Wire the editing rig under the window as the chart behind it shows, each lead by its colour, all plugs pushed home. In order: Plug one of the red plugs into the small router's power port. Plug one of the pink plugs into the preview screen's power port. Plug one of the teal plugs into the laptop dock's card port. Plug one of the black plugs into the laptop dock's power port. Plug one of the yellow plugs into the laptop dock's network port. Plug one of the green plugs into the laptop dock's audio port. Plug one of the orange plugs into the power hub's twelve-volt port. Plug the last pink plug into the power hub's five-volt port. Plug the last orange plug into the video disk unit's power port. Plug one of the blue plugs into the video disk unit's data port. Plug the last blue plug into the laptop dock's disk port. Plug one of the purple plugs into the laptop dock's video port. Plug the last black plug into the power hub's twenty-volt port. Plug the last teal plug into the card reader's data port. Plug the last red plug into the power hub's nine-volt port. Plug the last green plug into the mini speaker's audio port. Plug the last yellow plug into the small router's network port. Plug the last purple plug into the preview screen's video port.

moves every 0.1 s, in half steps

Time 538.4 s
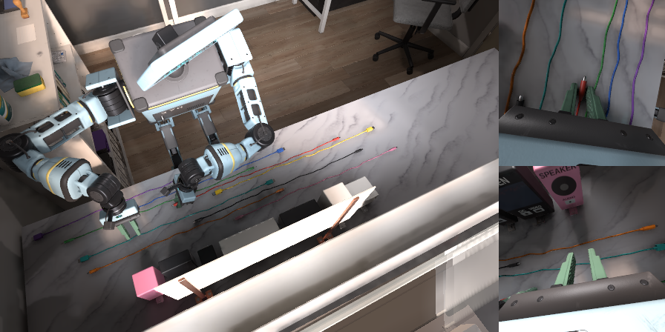C560 R404743321518591461409500458025e321689370 L432764359461591482458499591019e511731416

hold
hold
L500504500500498500482
hold
hold
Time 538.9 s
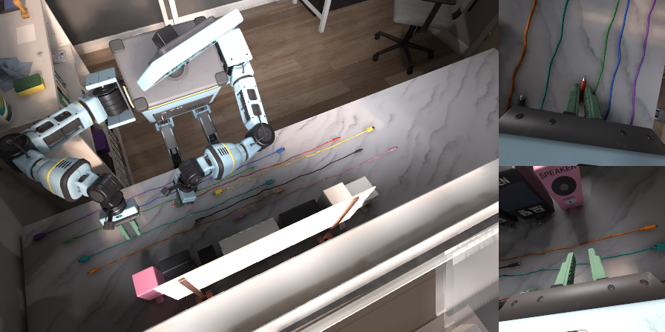C560 R404743321518591461409500458025e321689370 L432764359461590482457500590010e511731416

hold
L499502502
L499496502
R502500501500502500500 L499478502e502482494
R504500501500506500500 L502454501
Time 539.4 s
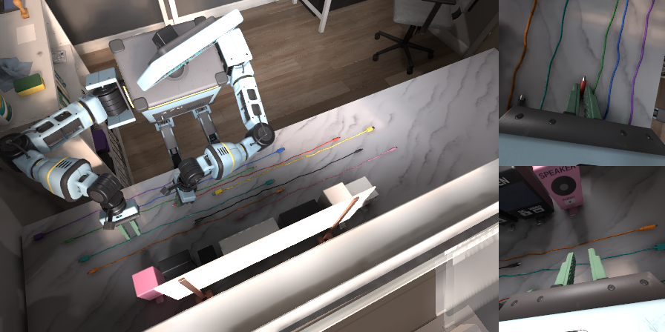C560 R404743321517591461409500458025e322689370 L432763359461591482457500590010e512730416

R513500506500514500500 L516442503500496500500
R524500512500528500500 L534444506500492500500
R534500519500542500500 L562458511500484500500
R540500521500552500500e567474465 L592478519500474500500
